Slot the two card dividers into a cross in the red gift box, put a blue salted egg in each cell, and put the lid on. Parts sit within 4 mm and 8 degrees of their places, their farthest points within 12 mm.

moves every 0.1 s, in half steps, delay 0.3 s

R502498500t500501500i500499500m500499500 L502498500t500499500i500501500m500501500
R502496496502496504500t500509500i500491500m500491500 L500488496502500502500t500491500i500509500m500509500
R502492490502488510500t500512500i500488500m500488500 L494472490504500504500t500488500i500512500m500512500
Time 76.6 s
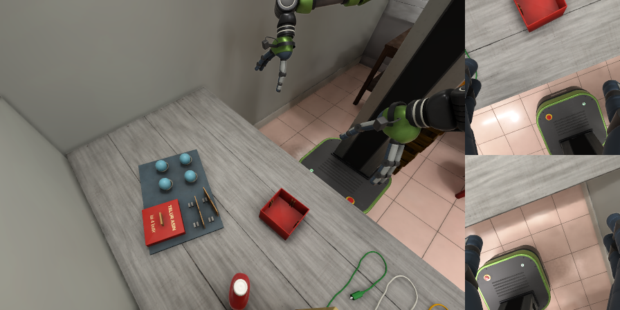C553 R531618435470595489457497590126t500425646i512574647m488574647e624541458 L580609333467594491475501597126t500575645i512426647m488426647e675539365

R503486480505478520500t500511500i500489500m500489500 L487444477510500510500t500489500i500511500m500511500
R505480470507466530500t500510499i500490499m500490499 L480416465515500519500t500489500i500511500m500511500
R506476462510454538500t500511500i500489500m500489500 L474394455521498525500t500489500i500511500m500511500
R506472458512444547500t500511500i500489500m500489500 L470382449527498529500t500489500i500511500m500511500
R504472456512438551500t500512500i500488500m500488500 L470378447529498531500t500489500i500511500m500511500
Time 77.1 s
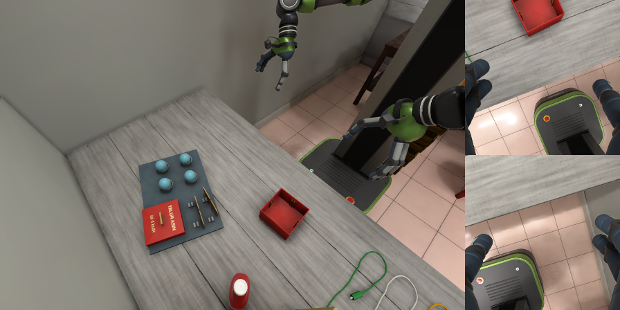C553 R531616433464593488451492587106t500438646i512561647m488561647e625541459 L578604331464593494475496597107t500563646i512439647m488439647e675539364

R502472458512436551500t500511500i500489500m500489500 L470376447531498533500t500489500i500511500m500511500
R504474460512436551500t500511500i500489500m500489500 L470376447530498535500t500489500i500511500m500511500
R504476462512434549500t500511500i500488500m500488500 L468376449530498535500t500489500i500511500m500511500
R504478464514434549500t500512500i500488500m500488500 L468380451529500533500t500489500i500512500m500512500
R500476466514432549500t500512500i500488500m500488500 L470386453525500529500t500488500i500512500m500512500
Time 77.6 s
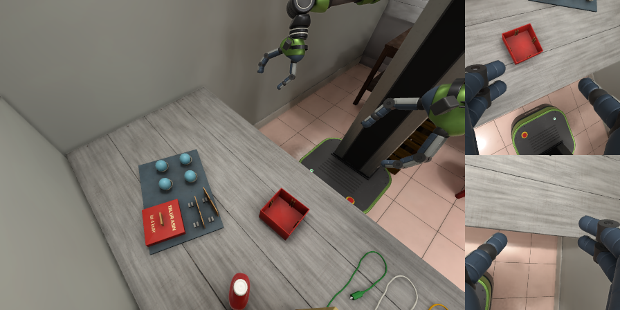C553 R531610423442577474427464558073t500454646i512544647m488544647e633540460 L572578320444582511477472593074t500546646i512455647m488455647e671537357

R500478466514432547500t500512500i500488500m500488500 L476404459519500523500t500488500i500512500m500512500
R499478468514432545500t500513500i500487500m500487500 L481426469513498515500t500487500i500513500m500513500
R499478468514432545500t500512500i500488500m500488500 L489454483508500508500t500494500i500505500m500505500
R499478470514432545500t500508497i500494498m500494498 Lt500491497i500507498m500507498
R499478470514430545500t500504500i500496500m500496500 Lt500495500i500505500m500505500
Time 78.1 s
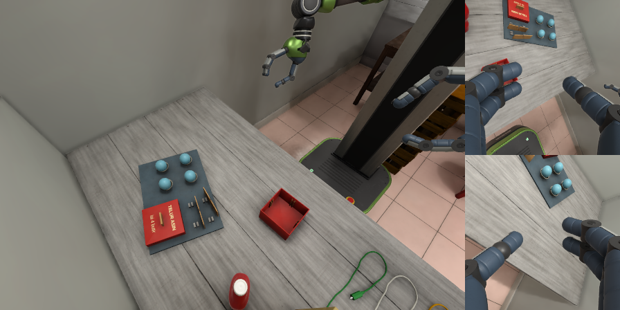C553 R531605415437558449427433514038t500472646i512527647m488527647e636540462 L565553309427564524485451586040t500529646i512472647m488472647e666533346

R497476470516430543500t500507497i500494498m500494498 Lt500492497i500506498m500506498
R497476468516430543500t500514495i500488497m500488497 Lt500485494i500512496m500512496
R497476468518430543500t500503499i500498499m500498499 Lt500498500i500502500m500502500
R497478468518430543500t500506498i500495498m500495498 Lt500494499i500506499m500506499
R497476468520430541500t500492504i500506502m500506502 Lt500508504i500495503m500495503
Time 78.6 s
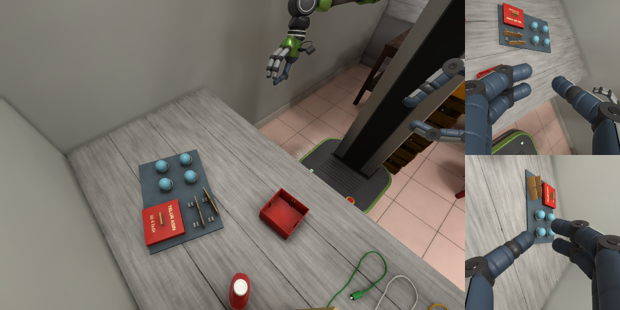C553 R531600407453546425457414474014t500485644i512516646m488516646e633540461 L563549308426562526487449585018t500517644i512482646m488482646e664532343

R497476468520430541500
R496474466520430539500i500505502m500505502
R496474466520430539500
R498474466522432539500
R498474464522432539500 Lt500501500
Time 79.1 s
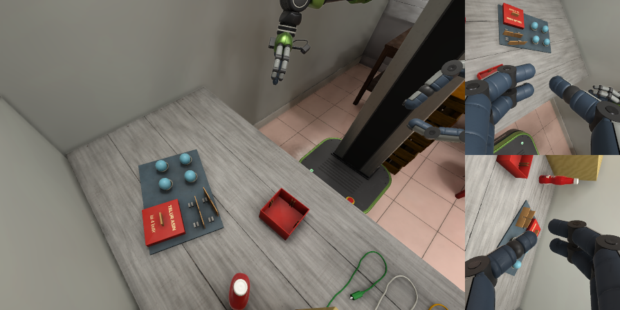C553 R531595399482547414505413451014t500484645i512515646m488515646e626541460 L563549308426562526486449585017t500517645i512483647m488483647e664532343

R498474462524430539500
R498472462524430539500
R498472460526430539500
R498472460526432539500
R498470458528432539500
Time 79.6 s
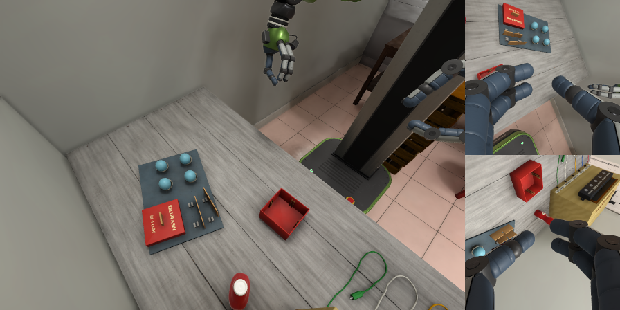C553 R531590391510560421555430454016t500483646i512516646m488516646e617541458 L563549308426562526486449585020t500519645i512482647m488482647e664532343

R500470456528434537500
R502468454530434537500
R502468452530434537500
R500466450532434539500
R502468450530438535500
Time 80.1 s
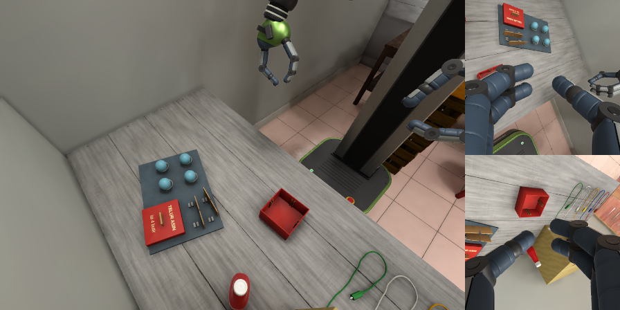C553 R530585383525580445589459481016t500483646i512516646m488516646e608540453 L563549308426562526486449585020t500519645i512482647m488482647e664532344

R502468452529446533500
R504474460523456525500
R503480472517468519500
R503486484509482512500
R502492494504492506500
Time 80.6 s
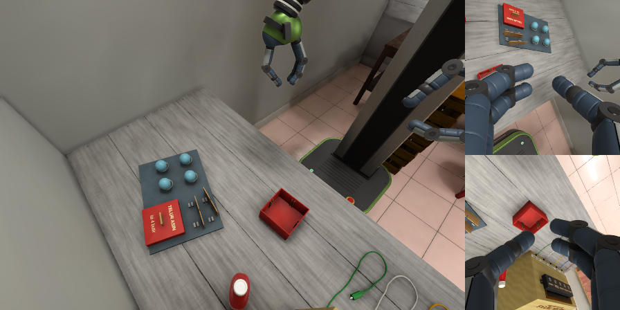C553 R530579373519595477597485518016t500483646i512516646m488516646e602539445 L563549308426562526486449585020t500519645i512482647m488482647e664532344

hold
hold
L502498502
hold
hold
hold
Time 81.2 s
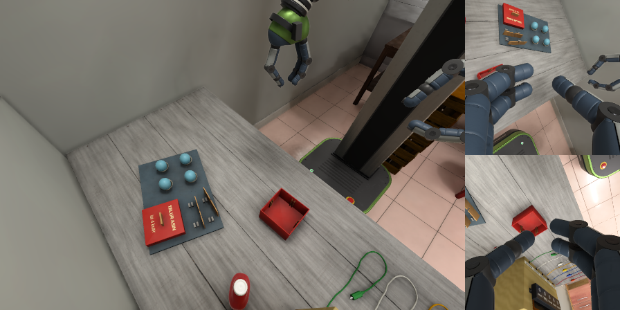C553 R531576370514598484595491529016t500483646i512516646m488516646e601538442 L563549308426562526486449585020t500519645i512482647m488482647e664532344

L504496502
R502498504 L504496504
hold
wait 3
B505495503
B513488509
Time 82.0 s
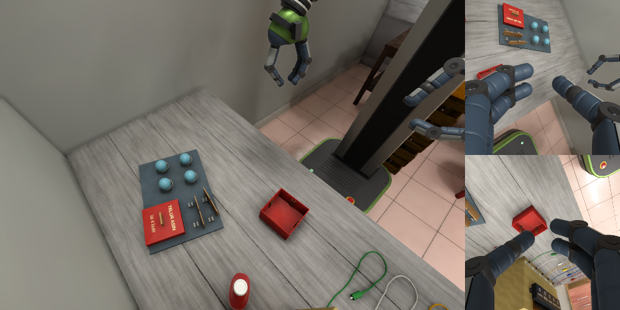C553 R531576370514598484595491529016t500483646i512516646m488516646e601538442 L564549308426562526486449585020t500519645i512482647m488482647e664532344

B522479515
B530472520
B538465525
B544460529
B548457532
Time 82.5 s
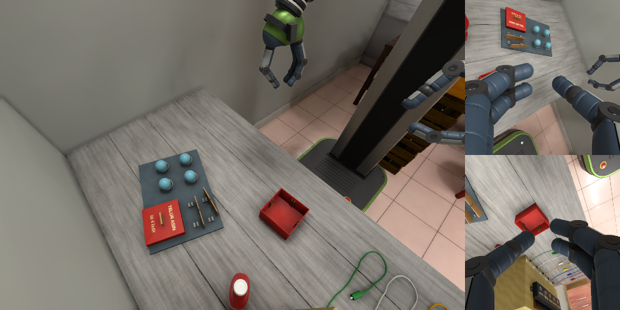C553 R525576366514598485595491531016t500483646i512516646m488516646e595538440 L560549305425562524484448584020t500519645i512482647m488482647e660532344

B550455533
B551454534
B550455533
R504498502 B547458531
B542462528
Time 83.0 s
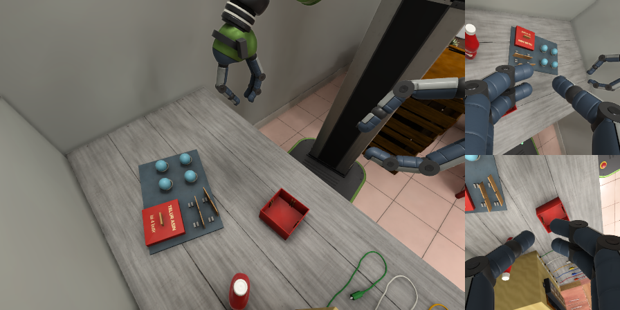C553 R499577351517598486590490542016t500483646i512516646m488516646e563538432 L541549294423562515475449582020t500519645i512482647m488482647e638532343

B537467525
B530473520
B521480514
B512488508
hold
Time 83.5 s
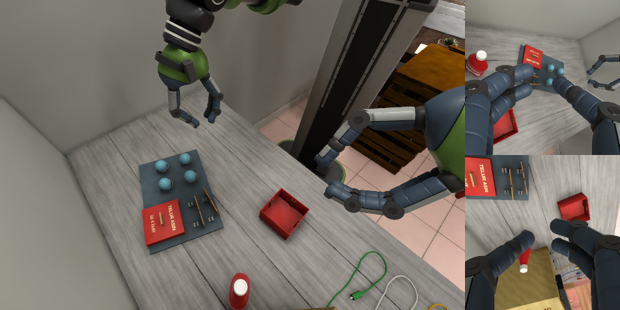C553 R478577333518598488586490551016t500483646i512516646m488516646e532538421 L525549281422562507466449579020t500519645i512482647m488482647e616532341

hold
hold
hold
hold
hold
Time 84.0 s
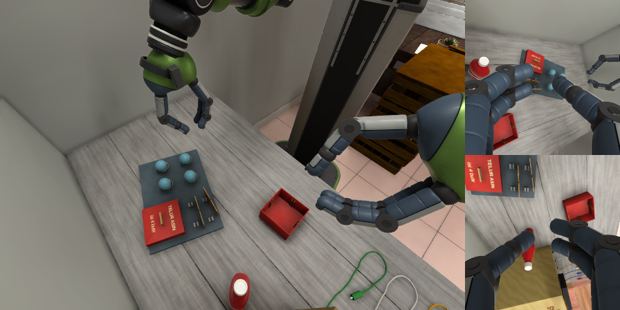C553 R475576330518598488585491552016t500483646i512516646m488516646e525538418 L523549279422562505465449578020t500519645i512482647m488482647e611532340

hold
hold
hold
hold
hold
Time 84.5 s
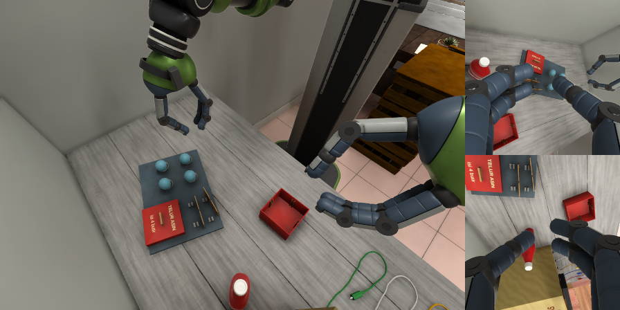C553 R474577329518598489585490552016t500483646i512516646m488516646e524538417 L522549278422562506465449578020t500519645i512482647m488482647e611532339

hold
hold
R500502502 L500502502
R502510502e498510498 L502508502e498510498
R502520504e498522498 L502520504e498520498
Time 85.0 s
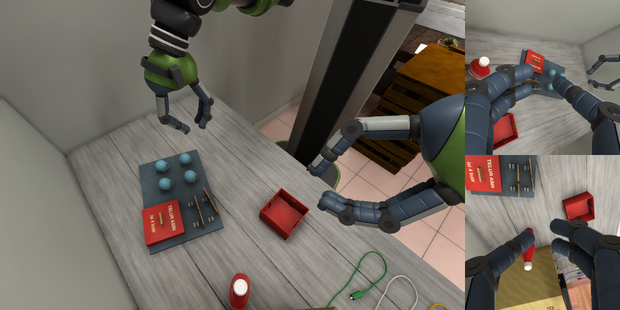C553 R475576330518598488585491552016t500483646i512516646m488516646e524538418 L523549279422562506465449578020t500519645i512482647m488482647e611532339

R502530502e498534496 L502530504e498534498
R500540502e498542496 L502540502e498542496
R500550502e498548498 L500550502e498548496
R500560502e500552498 L500560500e498550498
R502562502e500552500 L500562502e498552498
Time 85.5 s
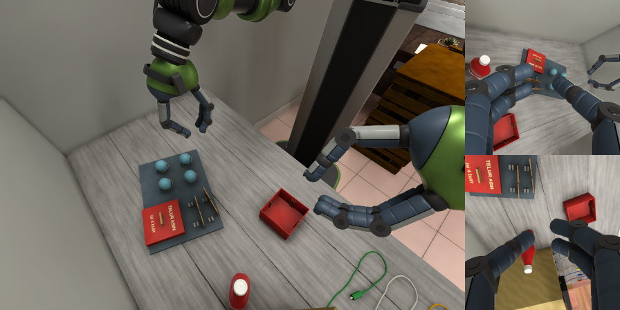C553 R475580330518598488585491552016t500483646i512516646m488516646e524541418 L523553279422562505465449578020t500519645i512482647m488482647e611535339

R502558502e500552498 L502558502e498552498
R502552502e498552498 L502552504e498552498
R502550502e498552496 L502548502e498550498
R502550502e498550498 L502550502e498550498
R500548502e498550496 L502548502e498548496
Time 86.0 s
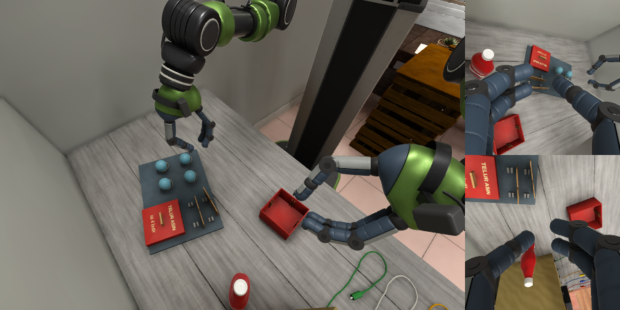C553 R475593330518598488585490552016t500483646i512516646m488516646e525552418 L523566279422562506465449578020t500519645i512482647m488482647e611546339

R500550502e498550498 L502550502e498550498
R500548502e498550496 L502548502e498550498
R502552502e498550498 L500550502e498550498
R502550502e498550498 L500548502e498550496
R502552502e498550498 L500552502e498550498
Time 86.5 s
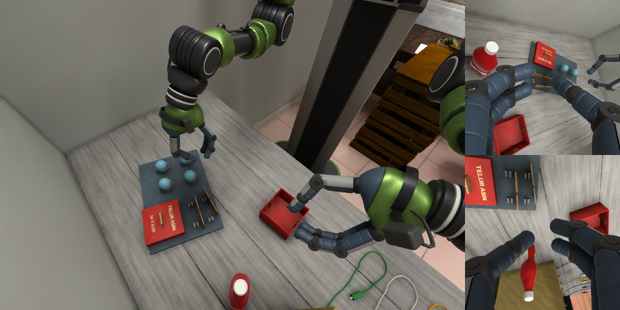C553 R475605330518598488585491552016t500483646i512516646m488516646e525563418 L523577279422562506465449578020t500519645i512482647m488482647e611557340

R500550502e498550496 L502550502e498550498
R500548502e498550496 L502548502e498550498
R500548502e498550496 L502548502e498550498
R502548502e498550498 L502550502e498550498
R502548502e498550498 L500548502e498550496
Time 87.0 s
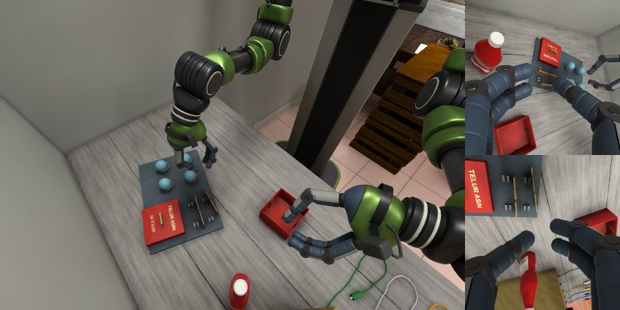C553 R475616330518598488585490552016t500483646i512516646m488516646e525574418 L523588279422562505465449578020t500519645i512482647m488482647e611568339

R502550500e498550498 L500550502e498550498
R502550500e498550496 L500548502e498550496
R500550500e498550498 L502550502e498550498
R500548502e498550498 L502548502e498550498
R500548502e498550498 L502548502e498550498
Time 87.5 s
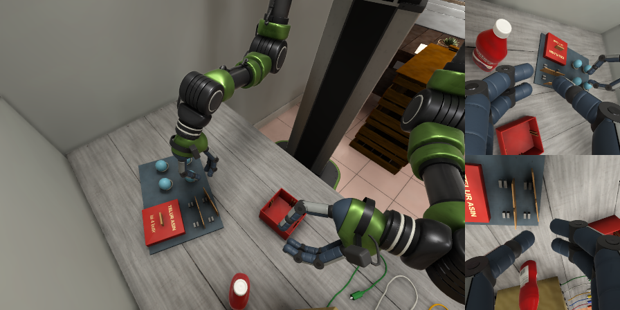C553 R475627330518598488585491552016t500483646i512516646m488516646e525586418 L523599279422562506465449578020t500519645i512482647m488482647e611579339

R502548502e498550498 L502548502e498550498
R502548502e498550498 L500546502e498550498
R502542502e498550496 L500542502e498550496
R500534502e496546496 L500532502e498546496
R500522502e496532496 L502522502e498532496
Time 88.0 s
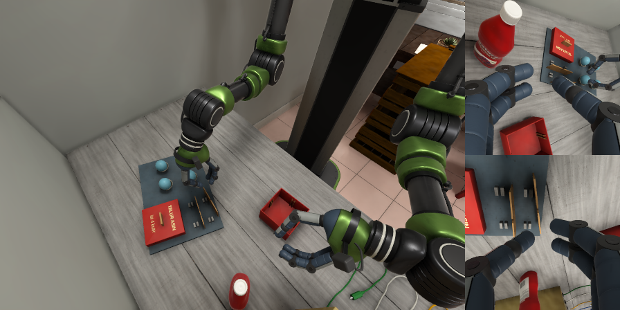C553 R475638330518598488585491552016t500483646i512516646m488516646e524597418 L523610279422562506465449578020t500519645i512482647m488482647e611591339

hold
L502504502
hold
hold
hold
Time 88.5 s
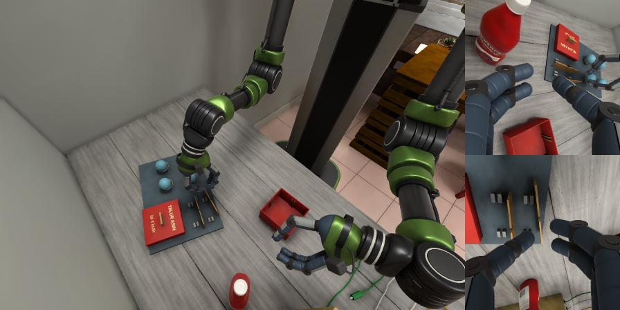C553 R475644330518598488585491552016t500483646i512516646m488516646e524605417 L523616279422562506465449578020t500519645i512482647m488482647e611599339

R502518498
R504536494500500498500
R508556490498500496500
R509566488498498496500
R508564490498498496500
R506556492
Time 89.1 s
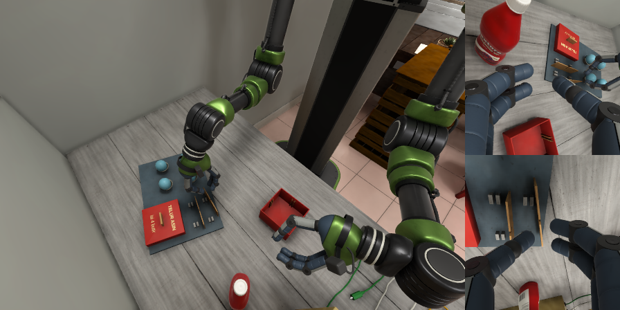C553 R475647329519598489585490552016t500483646i512516646m488516646e524605418 L523616279422562506465449578020t500519645i512482647m488482647e611599339

R506542494
R506534494
R504520496
R502510500
hold
